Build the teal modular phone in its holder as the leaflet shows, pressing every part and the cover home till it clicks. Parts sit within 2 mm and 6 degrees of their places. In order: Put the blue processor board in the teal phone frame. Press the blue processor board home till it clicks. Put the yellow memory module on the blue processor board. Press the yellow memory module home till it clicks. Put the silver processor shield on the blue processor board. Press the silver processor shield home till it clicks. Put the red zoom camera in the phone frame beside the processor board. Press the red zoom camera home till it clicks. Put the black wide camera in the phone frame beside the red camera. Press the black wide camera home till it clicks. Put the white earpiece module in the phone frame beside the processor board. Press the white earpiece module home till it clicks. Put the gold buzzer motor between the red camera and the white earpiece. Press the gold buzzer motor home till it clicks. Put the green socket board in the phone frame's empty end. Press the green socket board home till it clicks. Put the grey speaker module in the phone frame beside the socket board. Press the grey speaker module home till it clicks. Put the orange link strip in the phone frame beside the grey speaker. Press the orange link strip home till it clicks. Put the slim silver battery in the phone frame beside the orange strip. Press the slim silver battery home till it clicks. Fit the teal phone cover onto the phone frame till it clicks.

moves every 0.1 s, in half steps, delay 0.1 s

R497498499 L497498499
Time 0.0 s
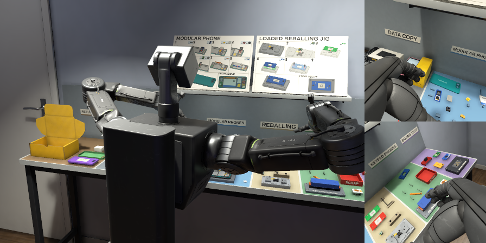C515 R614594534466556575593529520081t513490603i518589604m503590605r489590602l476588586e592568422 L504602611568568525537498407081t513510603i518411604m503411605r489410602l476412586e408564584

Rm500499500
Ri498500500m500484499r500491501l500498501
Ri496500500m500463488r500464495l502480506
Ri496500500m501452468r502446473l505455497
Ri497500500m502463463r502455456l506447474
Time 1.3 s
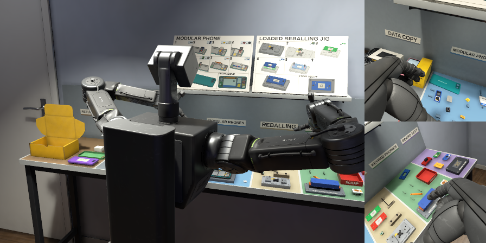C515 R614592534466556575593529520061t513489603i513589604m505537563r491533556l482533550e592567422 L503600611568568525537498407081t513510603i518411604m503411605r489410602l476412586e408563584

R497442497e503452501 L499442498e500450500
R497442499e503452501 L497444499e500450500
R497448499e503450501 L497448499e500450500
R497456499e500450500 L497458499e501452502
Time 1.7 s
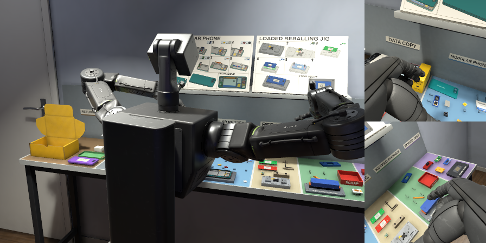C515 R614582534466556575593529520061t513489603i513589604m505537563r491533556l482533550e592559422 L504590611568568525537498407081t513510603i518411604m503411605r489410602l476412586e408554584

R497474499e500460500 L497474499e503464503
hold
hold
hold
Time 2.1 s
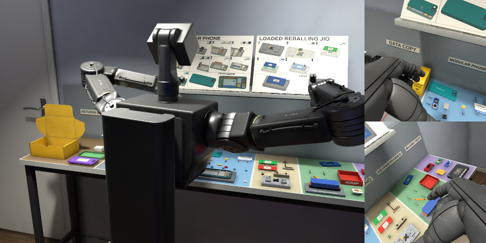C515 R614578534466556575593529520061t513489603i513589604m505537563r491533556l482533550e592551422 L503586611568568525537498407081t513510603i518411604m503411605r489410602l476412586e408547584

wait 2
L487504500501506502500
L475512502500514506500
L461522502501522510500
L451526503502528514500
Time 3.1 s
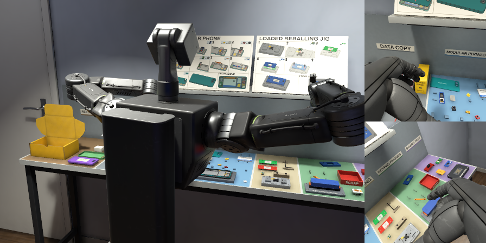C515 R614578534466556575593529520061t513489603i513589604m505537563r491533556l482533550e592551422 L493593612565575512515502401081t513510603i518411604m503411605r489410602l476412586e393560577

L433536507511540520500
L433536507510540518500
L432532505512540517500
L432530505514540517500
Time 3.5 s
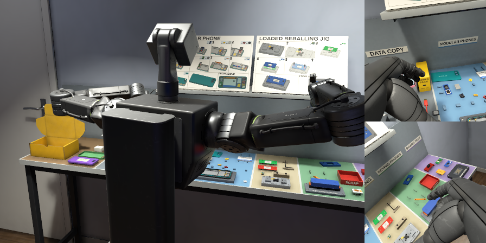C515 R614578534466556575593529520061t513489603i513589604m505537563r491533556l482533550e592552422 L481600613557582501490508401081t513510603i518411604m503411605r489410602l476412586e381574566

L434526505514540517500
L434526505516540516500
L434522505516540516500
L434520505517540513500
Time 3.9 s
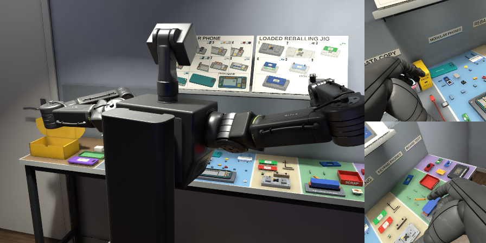C515 R614578534466556575593529520061t513489603i513589604m505537563r491533556l482533550e592552422 L469606614548587495466514407081t513510603i518411604m503411605r489410602l476412586e376583555

L434514505519540513500
L434512505518540511500
L434512505520540510500e495526472
L436514504520540508500e500528479
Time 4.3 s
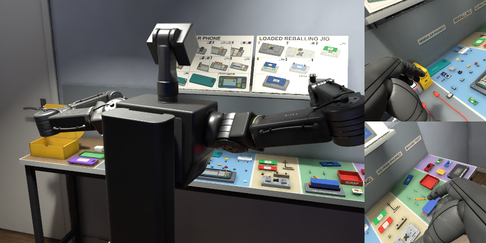C515 R614578534466556575593529520061t513489603i513589604m505537563r491533556l482533550e592552422 L457609615540591494443520420081t513510603i518411604m503411605r489410602l476412586e374588548

L436520504521540506500
L436530504521540506500
L438550503520536504500
L446568503516530503500
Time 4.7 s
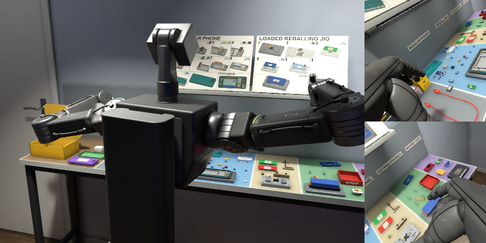C515 R614578534466556575593529520061t513489603i513589604m505537563r491533556l482533550e592552422 L445613616535593496425526439081t513510603i518411604m503411605r489410602l476412586e374593544

L463578502511520503500e505526488
L479574500
L491550499
hold
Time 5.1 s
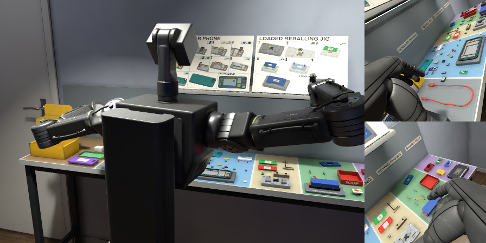C515 R614578534466556575593529520061t513489603i513589604m505537563r491533556l482533550e592552422 L438626617534594498417529453081t513510603i518411604m503411605r489410602l476412586e374597541

L499506498
hold
hold
hold
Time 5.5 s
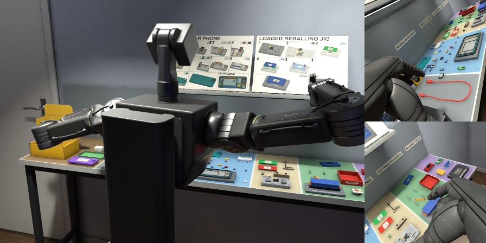C515 R614578534466556575593529520061t513489603i513589604m505537563r491533556l482533550e592552422 L437629617533594498417529453081t513510603i518411604m503411605r489410602l476412586e374597541

hold
L499498498
L499496498
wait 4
B501504501
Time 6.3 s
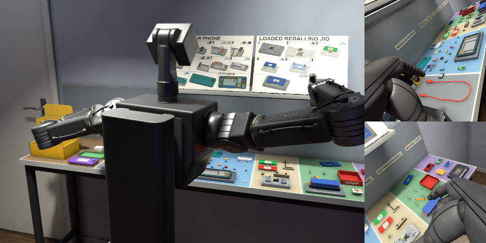C515 R614578534466556575593529520061t513489603i513589604m505537563r491533556l482533550e592552422 L437628617533594498417529453081t513510603i518411604m503411605r489410602l476412586e374597541

B502511502
B504519504
B505526506
L492504502 B507534508
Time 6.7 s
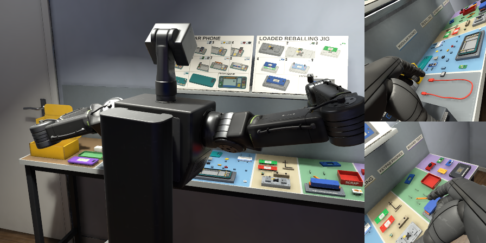C515 R611578537466556575593530521061t513489603i513589604m505537563r491533556l482533550e589552426 L434628619533594499417529453081t513510603i518411604m503411605r489410602l476412586e371597543

B508541509
B510547510
B510552512
L498500501 B511556513
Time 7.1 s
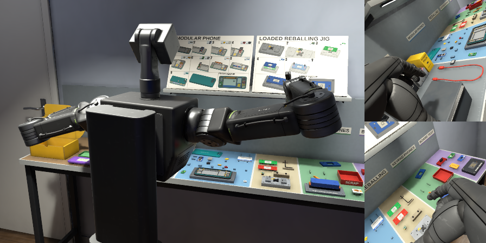C515 R596578552464556574593529523061t513489603i513589604m505537563r491533556l482533550e577552440 L416628629533594500418529450081t513510603i518411604m503411605r489410602l476412586e356597551

B512560514
B513564514
B513567515
B513568516
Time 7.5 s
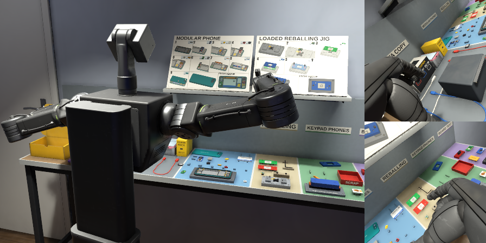C515 R573578574461556573592529527061t513489603i513589604m505537563r491533556l482533550e559552461 L390628643533594501420529447081t513510603i518411604m503411605r489410602l476412586e333597562

B513569516
R499498496 B513569515
B513567515
B513565515
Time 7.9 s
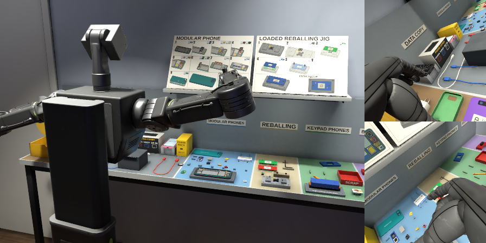C515 R544578597457556571590529531061t513489603i513589604m505537563r491533556l482533550e536552483 L359628658533594502423529443081t513510603i518411604m503411605r489410602l476412586e305597574

B512562514
B512558513
B511553512
L503498497500500500500 B510548511
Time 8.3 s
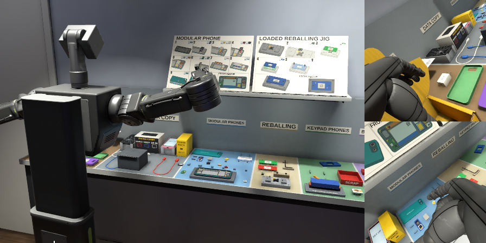C515 R518578617454557569589529535061t513489603i513589604m505537563r491533556l482533550e515552503 L330629670533594504425529440081t513510603i518411604m503411605r489410602l476412586e280597584

B508542509
B507536508
L503496495 B506529507
B504521505
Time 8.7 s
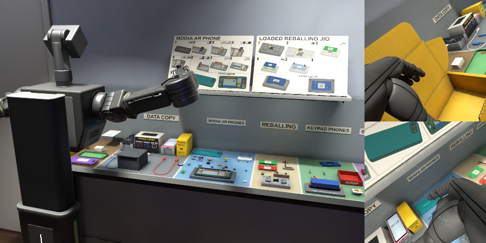C515 R499578630453557567588529537061t513489603i513589604m505537563r491533556l482533550e499551516 L310629678533594505427529438081t513510603i518411604m503411605r489410602l476412586e263597590

B502513503
hold
hold
hold
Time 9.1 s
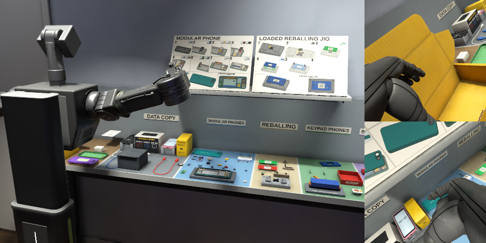C515 R492578635452557567588529538061t513489603i513589604m505537563r491533556l482533550e494551520 L302629680533594505428529437081t513510603i518411604m503411605r489410602l476412586e257597592

hold
hold
hold
R501518502499502498500t500505501i500496501
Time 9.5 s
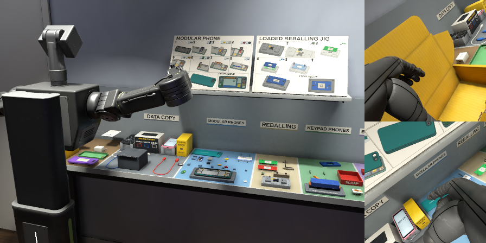C515 R493578634452556567588529538061t513489603i513589604m505537563r491533556l482533550e494552520 L303628679533594505428529437081t513510603i518411604m503411605r489410602l476412586e257597592

R506540504497504497500t500509500i499491499
R509564510494504496500t500511496i500488495
R513578513494506494500t500507496i500493495
R511594515493506492500t500505494i500496494
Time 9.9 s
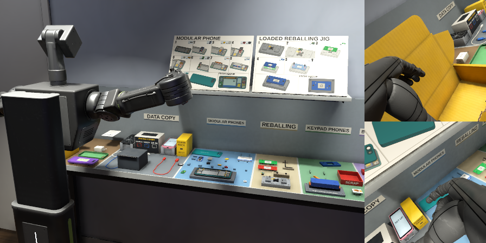C515 R494584635454558567589529537048t513498604i513579604m505537563r491533556l482533550e495552522 L303628679533594505428529437081t513510603i518411604m503411605r489410602l476412586e257597592

R512606517491508490500t500504497i500499500
R512614517491508490500t500511499i500490499m500500499r500501499l501500499
R514616518489510491500t500501498i500499499m500500499r500501500l501500500
R514618518491510490500t500506499i500493499r500500499l500500499
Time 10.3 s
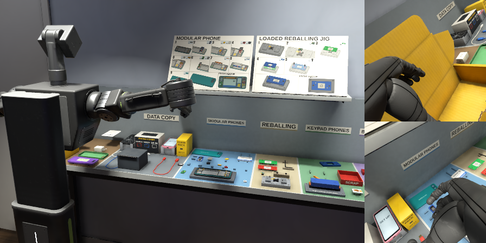C515 R496602639459564565591526531038t513505599i513574600m505537562r491533555l482533550e500557528 L303628679533594505428529437081t513510603i518411604m503411605r489410602l476412586e257597592

R515618520491510490500t501512497i501489498m500500497r500500498l500500498
R515618520491510490500t501517497i502483497
R514616518489510491500t500494499i500507499m500500501r500500501l500500501
R515616520486510490500t499487500
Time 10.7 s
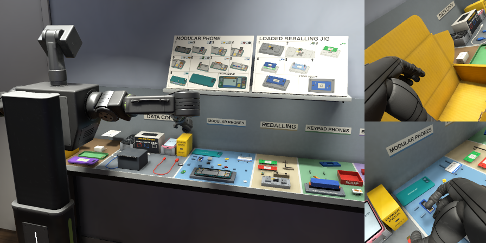C515 R499624642467570564594523525020t513517596i514561597m505537560r492534554l482533548e505569537 L303628679533594505428529437081t513510603i518411604m503411605r489410602l476412586e257597592

R518614524484512488500
R523610532479514488500
R531598543475516489500
R535572550471518488500
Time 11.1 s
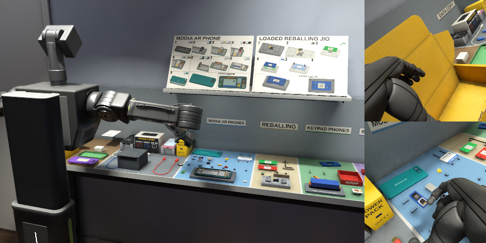C515 R503645647475577558597519516038t512505596i513574598m505537562r492534556l482533550e506585547 L303628679533594505428529437081t513510603i518411604m503411605r489410602l476412586e257597592

R538542553467520490500
R535516550468518492500
R531506544471516495500
R526506536478512497500e485520570
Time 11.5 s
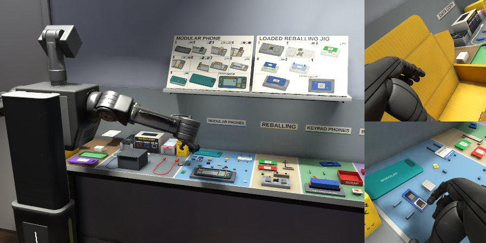C515 R510655656486588545599515503039t512504596i513575597m505537562r492534556l482533550e504599562 L303628680533594505428529437081t513510603i518411604m503411605r489410602l476412586e257597592

R520512529485508499500
R512508517491506499500
R506504506
hold
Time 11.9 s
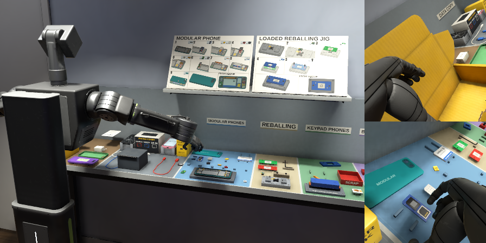C515 R513657661489593536599514495039t512504596i513575597m505537562r492534556l482533550e501602572 L303629680533594505428529437081t513510603i518411604m503411605r489410602l476412586e257597592

hold
hold
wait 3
R501498496
hold
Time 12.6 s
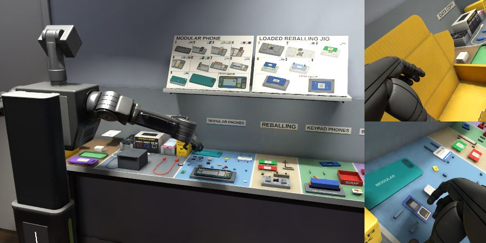C515 R514657662490593535599513494039t512504596i513575597m505537562r492534556l482533550e501602572 L303629679533594505428529437081t513510603i518411604m503411605r489410602l476412586e257597592

hold
hold
R499516498
R499536498
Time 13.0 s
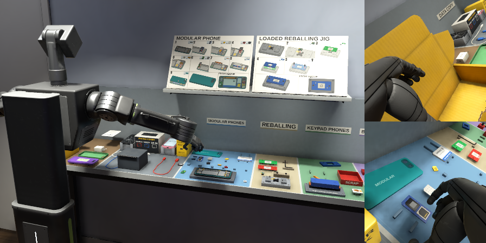C515 R514657661490593535599513494039t512504596i513575597m505537562r492534556l482533550e501602572 L303628679533594505428529437081t513510603i518411604m503411605r489410602l476412586e257597592

R499550498
R501552497
R501534497
R499518496
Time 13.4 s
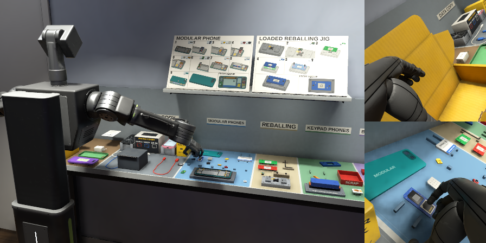C515 R514666661490593535599513494039t512504596i513575597m505537562r492534556l482533550e500605573 L303628679533594505428529437081t513510603i518411604m503411605r489410602l476412586e257597592

hold
hold
hold
R502502499
R502506499
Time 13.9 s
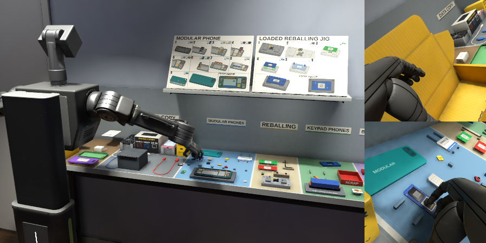C515 R514667661490593535599513494039t512504596i513575597m505537562r492534556l482533550e499606573 L303629679533594505428529437081t513510603i518411604m503411605r489410602l476412586e257597592

R501510497
R499508498
R499506498
R499504498i499500500
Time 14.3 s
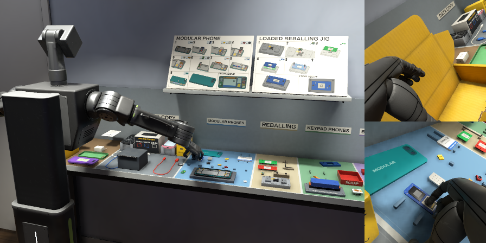C515 R514668661490593535599513494039t512504596i513575597m505537562r492534556l482533550e499607573 L303628679533594505428529437081t513510603i518411604m503411605r489410602l476412586e257597592

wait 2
R498504494
R496504489
R496504482
R495502478
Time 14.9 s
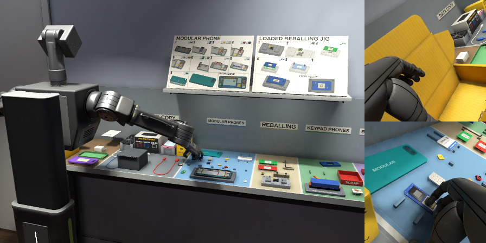C515 R514668661490593535599512494039t513504596i513574597m505537562r492534556l482533550e499607573 L303629679533594505428529437081t513510603i518411604m503411605r489410602l476412586e257597592

R494502477
R493502473i499501501
R493502471
R493504471
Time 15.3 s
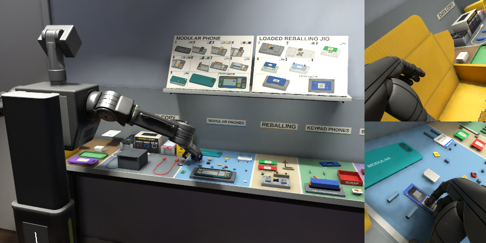C515 R513668657490593535599512494039t513504596i513574597m505537562r492534556l482533550e500606570 L303629679533594505428529437081t513510603i518411604m503411605r489410602l476412586e257597592

R493504473
R494504477i498502500
R495504478
R496504482
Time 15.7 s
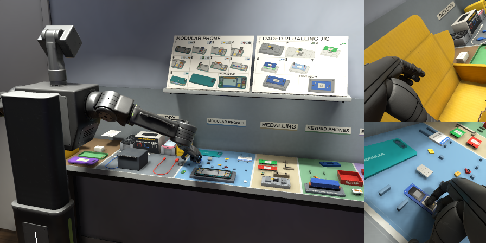C515 R512668653490593535599512495039t512504596i513574597m505537562r492534556l482533550e501605566 L303629679533594505428529437081t513510603i518411604m503411605r489410602l476412586e257597592

hold
R498500494
R499494496
R499488498i500501501
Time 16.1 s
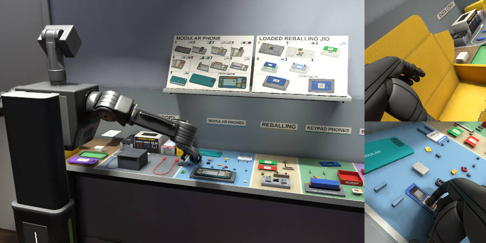C515 R511668651490593535599512494039t512504596i512575597m505537562r492534556l482533550e502604564 L303629679533594505428529437081t513510603i518411604m503411605r489410602l476412586e257597592

R501488497
Ri501499500
hold
hold
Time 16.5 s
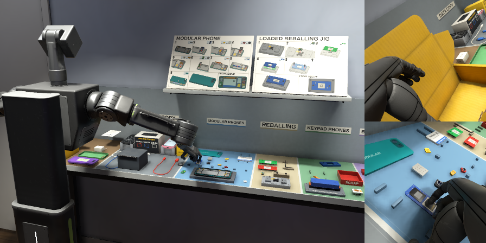C515 R511667651490593535599513494040t513504596i512576598m505537562r492534556l482533550e502603564 L303628679533594505428529437081t513510603i518411604m503411605r489410602l476412586e257597592

hold
R501478497t500505495i500494494
R501458496499502498500t501511494i501489494
R505450488502512493500t501511495i501489495
R508462480502522487500t500507499m500500499r500500499l501500499e506482500
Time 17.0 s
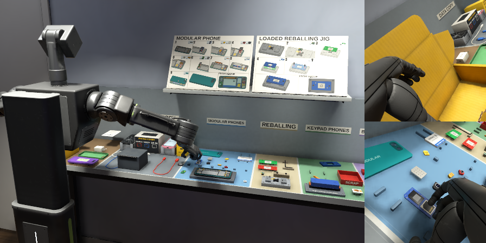C515 R511664651490593535599513494032t513509593i512569593m505537562r492534556l482533550e502602563 L303628679533594505428529437081t513510603i518411604m503411605r489410602l476412586e257597592

R511478475501526485500t500502499i500498499m500500501r501500500l501500500e511466513
R511492475501526485500t500504498i501495498m500499500r500500499e516442529
R512506477500524487500t500499499i500499500m500500501r500500501e513444534
R513516481499520490500t500501499i500496499r499500500e506462532
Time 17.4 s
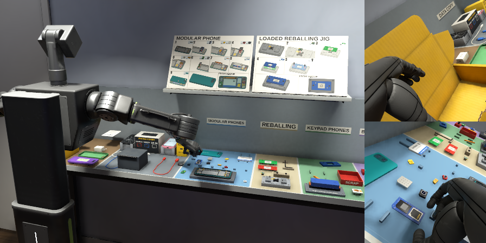C515 R513659647503593537598505481022t513516591i514563591m505536562r492534555l482533550e504596565 L303628679533594505428529437081t513510603i518411604m503411605r489410602l476412586e257597592

R508516487498512494500t501511498i502489497m500500498r500500498l500500498e501482523
Rt501500500i500499500m500500499r500501500l499500500
R501502496t500499501i499504502m500500501r500500501l500500501
Rm500500501r500500501l500500501
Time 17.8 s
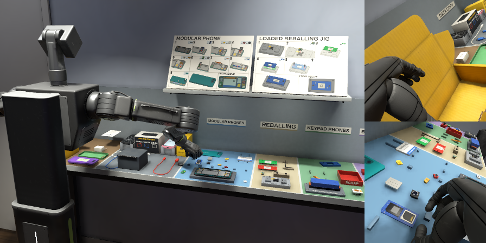C515 R515661645510593536596500472011t514522589i515554589m505536561r492534554l482533549e505591569 L303628680533594505428529437081t513510603i518411604m503411605r489410602l476412586e257597592

hold
R502500499t500499500
R508506510
R516512524
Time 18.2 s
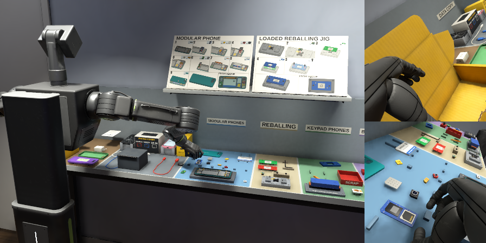C515 R515661645510593536596500472020t513517591i514562592m505536562r492534555l482533550e505591569 L303628679533594505428529437081t513510603i518411604m503411605r489410602l476412586e257597592

R524520541
R531524551
R529532550
R524536541
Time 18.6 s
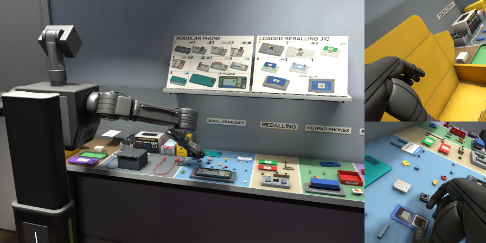C515 R519664651510593535596500472020t513517590i514562592m505536562r492534555l482533550e503593575 L303628679533594505428529437081t513510603i518411604m503411605r489410602l476412586e257597592

R514536525502498499500
R508532510
R503520501
hold
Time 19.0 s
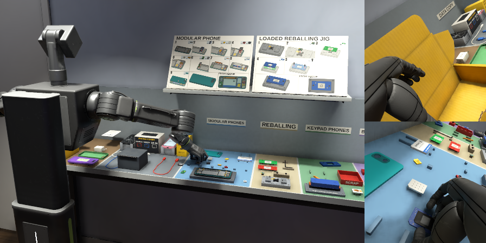C515 R522671657510593536596500472020t513517590i514562592m505536562r492534555l482533550e501597580 L303629680533594505428529437081t513510603i518411604m503411605r489410602l476412586e257597592

hold
hold
Rt500502500i500498500
R499500498t501505500i501495500
hold
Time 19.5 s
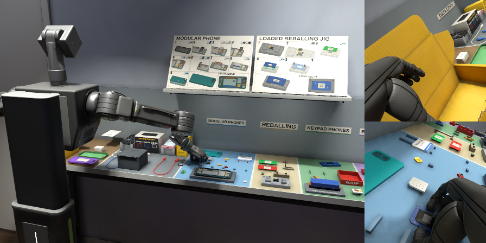C515 R522672657510593536596500473020t513517590i514562591m505536562r492534555l482533550e500598581 L303629679533594505428529437081t513510603i518411604m503411605r489410602l476412586e257597592

Ri501495500
R501498497i500495500
Rt500498500i500499500
Rt499501499i500497499m500500499r500500499l500500499
R499498498i500498499m500500497r500500497l501500498
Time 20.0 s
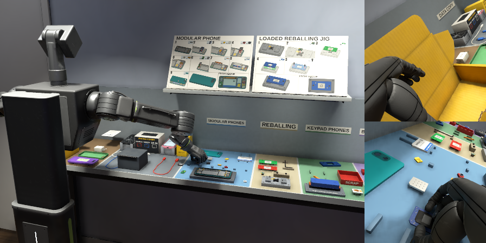C515 R522672657510593536596500473014t514520591i514556592m505536562r492534555l482533550e501598580 L303628679533594505428529437081t513510603i518411604m503411605r489410602l476412586e257597592

R499486498t500501499i500499499
R501474496t500502499i500497499m500500497l501500498e506482500
R505458488m500500498r500500498l500500498e511476490
R512452477499500498500m500500498r500501498
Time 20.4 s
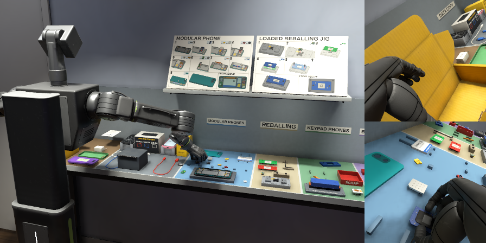C515 R522670657510593536596500473014t514520590i514557591m505536559r492534553l483533548e501597580 L303628679533594505428529437081t513510603i518411604m503411605r489410602l476412586e257597592

R523454455l500501499
R535464434499502496500
R546474414498502494500
R552484401498502494500
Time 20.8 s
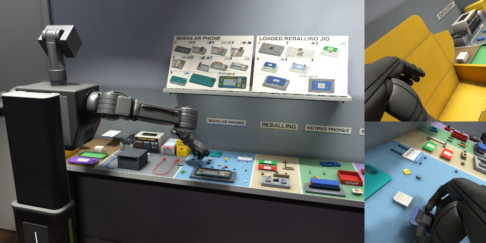C515 R526662651512593536596499472014t514520590i514557592m505536557r492535551l482534546e504591572 L303629679533594505428529437081t513510603i518411604m503411605r489410602l476412586e257597592

R555488396
R554490394
R555490396501498502500t500502499i501495498l500500499
R554492400499498504500i501496499m500501499r500500499
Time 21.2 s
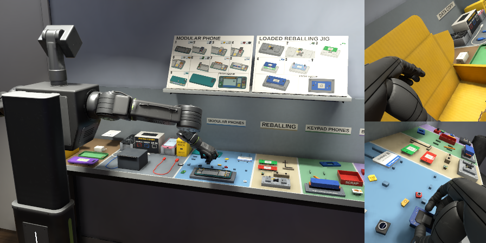C515 R535660633514593535596496472014t514520590i514557592m505536557r492535551l482534546e507586557 L303628679533594505428529437081t513510603i518411604m503411605r489410602l476412586e257597592

R548494409
R542498421501500504500
R530508438501500504500
R523516455501500504500
